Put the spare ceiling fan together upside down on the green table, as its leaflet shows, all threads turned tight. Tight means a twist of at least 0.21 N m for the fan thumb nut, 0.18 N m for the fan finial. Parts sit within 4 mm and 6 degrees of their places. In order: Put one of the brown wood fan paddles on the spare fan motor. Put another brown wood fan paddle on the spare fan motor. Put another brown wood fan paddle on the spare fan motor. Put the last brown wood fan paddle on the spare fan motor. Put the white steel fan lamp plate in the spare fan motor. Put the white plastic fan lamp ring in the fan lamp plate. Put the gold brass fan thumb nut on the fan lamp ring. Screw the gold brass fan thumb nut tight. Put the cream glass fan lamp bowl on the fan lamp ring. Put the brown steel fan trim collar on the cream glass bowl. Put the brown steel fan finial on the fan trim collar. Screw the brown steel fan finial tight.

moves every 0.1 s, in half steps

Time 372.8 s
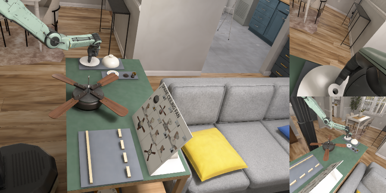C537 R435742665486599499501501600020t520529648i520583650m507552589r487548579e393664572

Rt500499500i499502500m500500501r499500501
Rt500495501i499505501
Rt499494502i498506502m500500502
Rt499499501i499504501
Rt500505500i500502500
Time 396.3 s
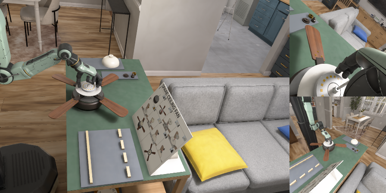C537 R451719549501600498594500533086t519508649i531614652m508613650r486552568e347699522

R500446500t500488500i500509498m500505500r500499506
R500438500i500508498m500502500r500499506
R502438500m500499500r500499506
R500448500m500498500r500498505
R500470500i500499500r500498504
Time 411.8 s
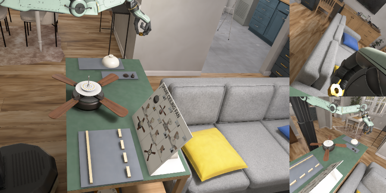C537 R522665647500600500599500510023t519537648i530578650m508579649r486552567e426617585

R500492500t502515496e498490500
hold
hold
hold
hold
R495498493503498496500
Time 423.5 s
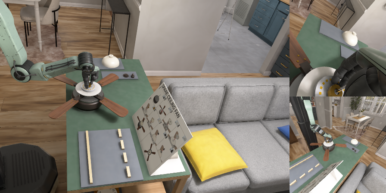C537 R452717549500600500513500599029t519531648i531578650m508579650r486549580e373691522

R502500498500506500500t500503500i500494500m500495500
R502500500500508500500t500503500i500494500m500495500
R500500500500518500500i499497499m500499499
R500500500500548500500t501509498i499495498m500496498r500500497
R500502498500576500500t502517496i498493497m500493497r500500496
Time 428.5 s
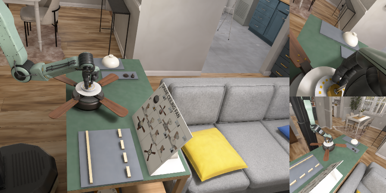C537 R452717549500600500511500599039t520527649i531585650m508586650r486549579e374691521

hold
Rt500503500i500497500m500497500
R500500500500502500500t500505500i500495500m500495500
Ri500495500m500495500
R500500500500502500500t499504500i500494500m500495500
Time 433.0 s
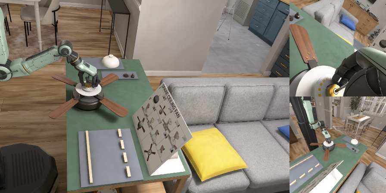C537 R452718549500600499598500519039t519527648i530585650m508585650r486548580e346694522

R500500500502436500500
R500500500502436500500
R500500500500434500500
R500500500500430500500
R502500500502424500500
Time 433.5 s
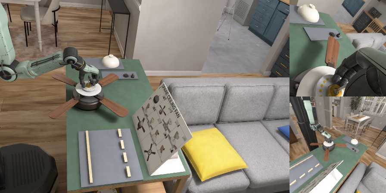C537 R452718549501600499572500570039t519527648i530585650m508585650r486548580e354693523

R502500498500420502500
R500500498500412502500
R500500500500418502500
R500498500500454502500
hold
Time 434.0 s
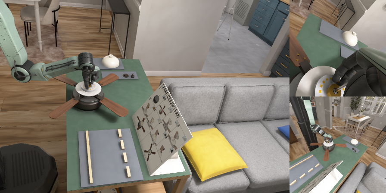C537 R453717549501600500512500599039t519527648i530585650m508585650r486548580e373691521

hold
R498500500500500502500
hold
R502502500t500502500i500498500m500497500
Rt500504500i500495500m500495500
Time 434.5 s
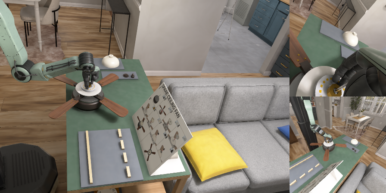C537 R452718549500600500511500599037t520528648i530584650m508583650r486548580e374691521

R500500502500502500500m500495500
R498500500500504500500t500503500i500495500m500495500
R498500500t500503500i500495500m500495500
R500500500500504500500t500503500i500495500m500495500
R502500500500506500500t500503501i501500500m500500499
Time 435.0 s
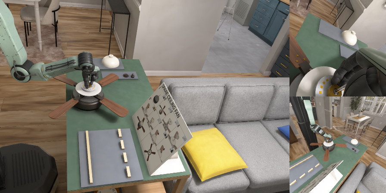C537 R452718549500600500514500599027t520532649i531577650m508577650r486548580e373691522

R500500498500510500500t500504499i500498499m500497498
R500500498500522500500t501510497i499495498m499494497r500500497
R500500500500552500500t501516495i498491497m499491497r500500496
R500500502500578500500m499491497
R498498502500584498500t502516496i499491498r500500496
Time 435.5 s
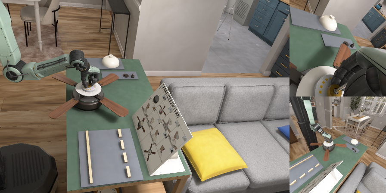C537 R452718549499600500557501582023t519534648i531576649m508575649r486548576e363693522

R498498500500578498500m500493498
R500498500500572498500r500500497
R500500500498568498500r500501497
R500500500498566498500
R500498500500564500500r500501497
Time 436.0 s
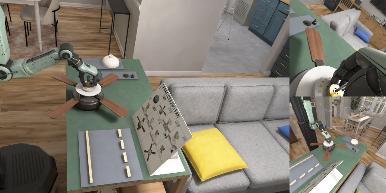C537 R452718549500600500596500529023t519534648i531576650m508576649r486549571e347694522

R500498500500562500500
R500500500500562500500t504516496r500501498
R500500500500562500500
R500498502498564500500r500502498
R500498502498568500500
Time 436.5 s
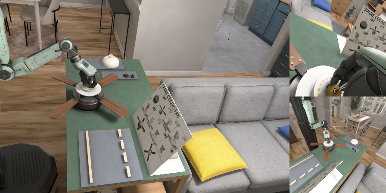C537 R452718549500600500595500469023t519534648i531576650m508575649r486551568e348694522

R500500500500570500500
R502500500500576502500
R502500500500580502500
R502498500500562502500
R502498500500528502500
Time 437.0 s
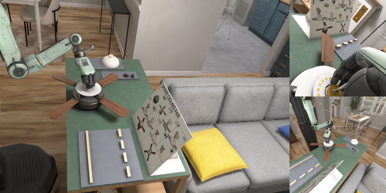C537 R452718549501600500559500419023t519534648i531576650m508575649r486552567e361693530

hold
R500498500
Rt504515496m500494498
R502498500500498500500t501507498i499496499m500497499
R500498500500496500500t499500500i500500499m499500500
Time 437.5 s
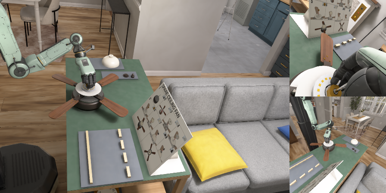C537 R452718549500600500559500419023t519533648i531576650m508575650r486552567e362692531

R500500500500496500500i500501500m500501500
R500500500500496500500t500499500
R500500500500490500500i500501500m501501500
R500500500500482500500t500499500i500502500m500502500
R500500500502464500500t500495500i500506500m500506500r500499501
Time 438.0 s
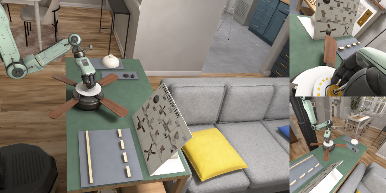C537 R452717549500600500568500427029t519531649i531579650m508578650r486552567e360693529

R500500500502440500500t501493500i500507500m500509499r500498506
R498500500500426500500t501496500m500507500
R498500500500426500500t501500500i499502500m500503500r500499507
R500500500500430498500r500499506
R500500500500434498500r500499506
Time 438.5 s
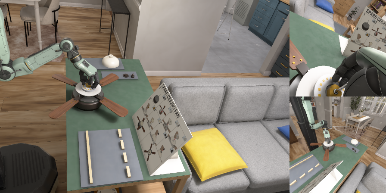C537 R452717549500600500599500484040t520527649i531585650m508586650r486549577e349694522

R500500500500436498500
R500500498502436498500
R498500498502436500500
R500500500500434500500
R502500500500434500500
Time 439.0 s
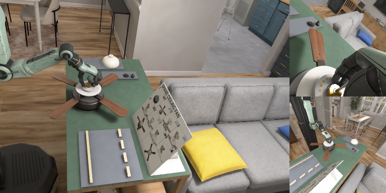C537 R452717549500600499592500540039t520527649i530585650m508586650r486548580e348694522

R500500500502434500500
R500500500502430500500
R500500498500424502500
R500500498500418502500
R500500500500410502500
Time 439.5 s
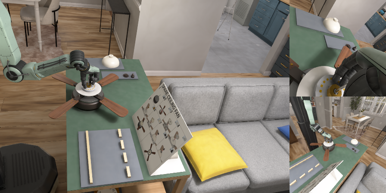C537 R452718549501600500536500593039t520527649i530585650m508586650r486548580e363693522

R502500500500426502500
R502500500502462502500
R498500500
hold
hold
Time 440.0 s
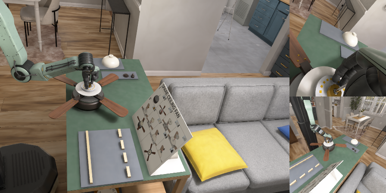C537 R452717549500600500511500599039t520527649i530585650m508586650r486548580e374691521

hold
Rt500501500i500499500m500499500
Rt500504500i500496500m500496500
R500500500500502500500t500504500m500496500
Rt500504500i500496500m500496500
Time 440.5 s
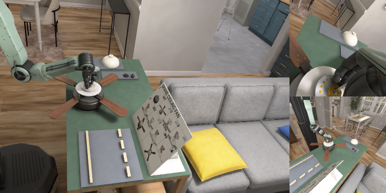C537 R452718549500600500512500599032t520530648i530581650m508582650r486548580e374691521

R500500500500504500500t500504500i500496500m500496500
R500500500500506500500i500496500m500496500
R500500500500508500500t499504500i500496500m500496500
R500500500500518500500t500499500i500501500m500496500
R500500500498546500500t500501500i500499500m501500500
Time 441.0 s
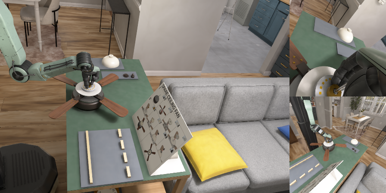C537 R453717549500600500525500597027t519532649i531579650m508577650r486548580e371691521

R500500500498576500500t501507498i500496499m500498499r500500499
R498500502500584500500t502515496i499492498m500495497r500500496
R496500501500580498500t502519495i499491498m499492497
R500500502500574498500r500500496
R500498500500568498500t504517496r500500497
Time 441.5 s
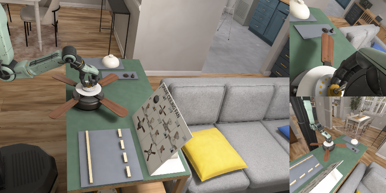C537 R452718549499600500580501560023t518535648i531576650m508576649r486548575e352694523

R500498500498566498500r500500497
R500500502498564498500i498492497r500501497
R500500502500562498500
R502500500500562500500r500501497
R502500502500562500500
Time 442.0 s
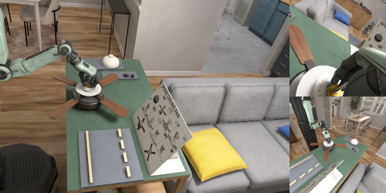C537 R452718549500600501600500497023t519535648i531577650m507576649r486550570e346694522

R502498502498566500500r500501497
R502498500498568500500
R502500500500570500500
R502500500500574500500r500501499
R502500500498580502500
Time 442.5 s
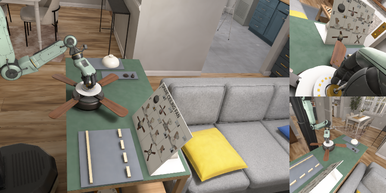C537 R452718549501600501576500435023t519535648i531577650m507576649r486551568e355693526

R502498500498568502500
R502498500498534502500
R502498498500510502500
R500498498
R500498498500500500500
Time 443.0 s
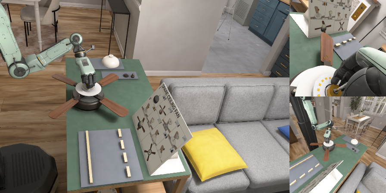C537 R452718549500600500558500419023t519535648i531577650m507576649r486551567e362692531

Rt502509498i499495499m500496499
R502498500500496500500t500501500i500499500m500499500
Rt499500500i500501500m500501500
R500500498500496500500t500499500
R500500500500492500500i500501500m500501500
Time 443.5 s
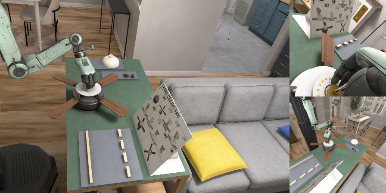C537 R452717549500600500560500420026t518532649i531578650m507577650r486551567e362693530

R500500500500484500500t500500499i500502500m500502500
R500502500500468500500t500496500i500504500m500505500
R500502500500444500500t500494500i500506500m500508500r500498505
R498500498500426500500t501494500m500506500r500497508
R498500498500426500500m501503500r500498509
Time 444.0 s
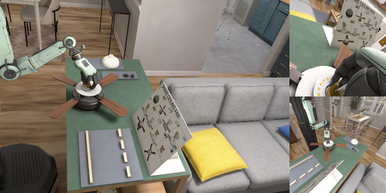C537 R452718549499600500590501457040t519526649i531584650m507585650r486549574e353694525

R498500500500432498500t501499500r500499507
R500500500500434498500t500501500
R500500500500434498500r500500502
R500500500500434500500r500500501
R498500500502436500500t500501500
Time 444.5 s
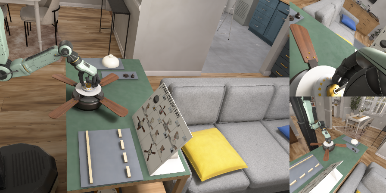C537 R452718549500600499598501519039t519526649i531585650m508585650r486548579e346694522

R500500500502436500500
R502500500502434500500
R502500500500434500500
R500500500500430500500
R500500498502424500500
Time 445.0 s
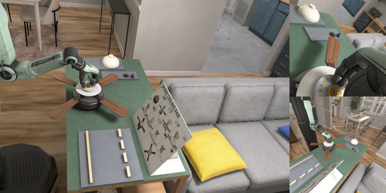C537 R452718549501600499566500575039t519527649i531585650m508585650r486548579e355693523

R500500498502420502500
R500500500500414502500
R500500500500420502500
R500500500500454502500
R500500500500486502500
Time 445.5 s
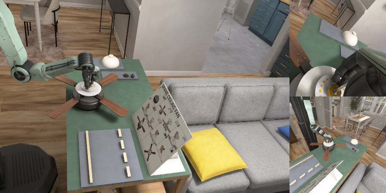C537 R452718549501600500512500599039t519527649i531585650m508585650r486548579e373691521

hold
hold
hold
hold
R500500500500502502500t500504500i500496500m500496500
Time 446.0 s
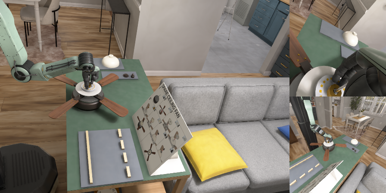C537 R452718549500600500511500599039t519527649i531585650m508585650r486548579e373691521

Rt500505500
R500500500500502500500i500495500m500495500
R500500500500504500500t500504500i500495500m500495500
R500500500500506500500t500504500i500495500m500495500
R500500500500508500500t500499500i500495500m500495500
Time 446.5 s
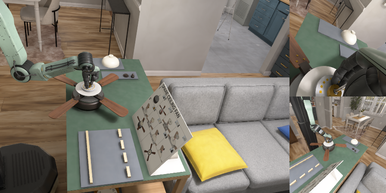C537 R452718549500600500515500599027t519532649i531578650m508578650r486548579e373691522

R500500500500516500500t500503499i500499499m500499499
R500500500500546500500t501511497i499496498m499496498r500501497
R498500498500576498500t502518496i499494498m499494497r500500496
R498500500500584498500t503518495i499493498
R498500502500580498500i499492498m500493498r500500497
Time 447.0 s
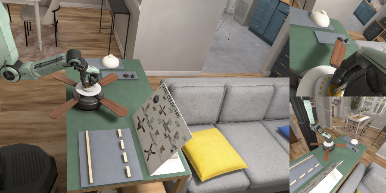C537 R452718549499600500566500575023t518535648i531577650m508577649r486548576e359693522

R500500502500576498500t504516496i498491498r500500497
R500498502500570498500r500500497
R500498502498564500500r500501497
R500500502498562500500r500501497
R500500502500564498500
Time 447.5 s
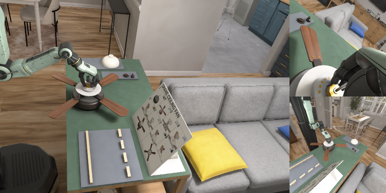C537 R452718549499600500596501527023t518535648i531577650m508576649r486549571e347694522

R500500500500564498500r500501497
R502500500498562500500
R502500502498564500500
R502500500500568500500r500502499
R502500500500570500500
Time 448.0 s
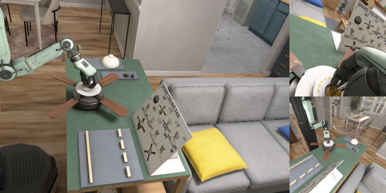C537 R452718549500600501591500459023t519534648i531577650m508576649r486552568e349694523

R502500500500574502500
R502500500500580502500
R502498500498568502500
R502498500498536502500
hold
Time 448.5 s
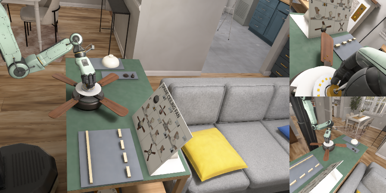C537 R452718549501600500558499419023t518534648i531576650m508576649r486552568e362693530

Rt505517495
hold
Rt503510498i499495499m500497499
R500500498500496500500t500501500i500499500m500499500
Rt499500500i500501500m500501500
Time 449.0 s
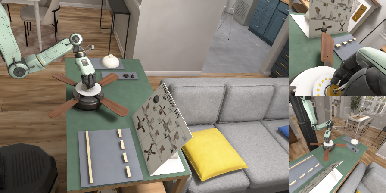C537 R452718549500600500559499420024t518533649i531577650m508576650r486552568e362693530

R500500500502496500500t499500500
R502500500500492500500t500500499i500501500m500502500
R500500500500484500500t500499500i500501500
R500502500500468500500t500496500i500504500m500505500
R500502500500444500500t501494500i500507500m500507500r500498505
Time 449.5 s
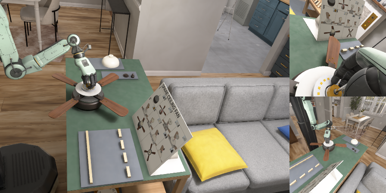C537 R452718549500600500574500433031t518530649i531580650m508580650r486552568e358693528

R498500500500426500500t501494500r500497508
R498500498500426500500t501495500r500497508
R498500498500430500500t501499500r500499506
R500502500500434498500t500501500r500499504
R500500502502434498500t500502500r500500503
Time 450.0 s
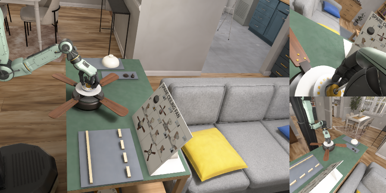C537 R452718549500600499600500494040t519526649i531585650m508585650r486548578e347694522

R500500500502436500500
R500500500500436500500r500500501
R500500500500436498500
R500500500502434500500
R500500500502434500500
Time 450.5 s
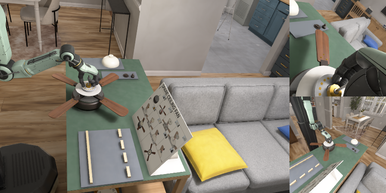C537 R452718549500600500584500554039t519527649i531585650m508585650r486548580e349694523

R500500498500430500500
R500500498500426502500
R502500500500420502500
R502502500500412502500
R500500500502418502500
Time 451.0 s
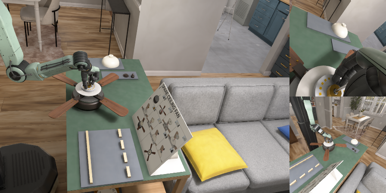C537 R452718549501600499531500595039t519527649i531585650m508585650r486548580e367692522

R500500498502454502500
R500500500500486502500
hold
hold
hold
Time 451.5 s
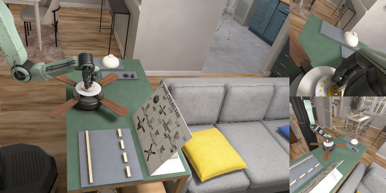C537 R452718549501600500511500599039t519527648i531585650m508585650r486548580e374691521

R500500500500502502500i500499500
Rt500504500i500495500m500496500
R500500500500502500500i500495500m500495500
Rt500504500i500494500m500495500
R500500500500504500500t500504500i500494500m500495500
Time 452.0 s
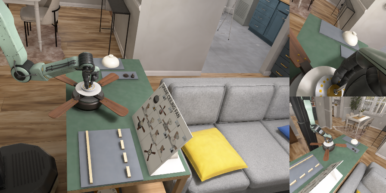C537 R452718549500600500512500599030t520531648i531580650m508580650r486548580e373691521

R500500500500506500500i500494500m500495500
R500500500500508500500t500501500i500499500m500495500
R500500500500518500500t500503499i499497499m500499499
R500502498500548500500t501510498i499494498m500497498r500500497
R498502498500576500500t502514497i499493498m500495498r500500496
